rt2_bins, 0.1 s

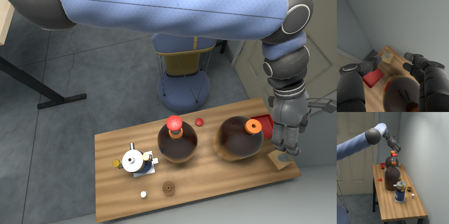R 783 267 265, 48 41 -78, 71 -70 7, 56, tips 0 -40 177, 15 39 178, -15 39 178. Base. Camera 873 -78 753, -39 -6 -92, 5 99 -9

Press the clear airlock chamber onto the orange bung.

0 132 136 111 124 134 131 160 128 128 128 128 128 128 128 128 128 128 128 128
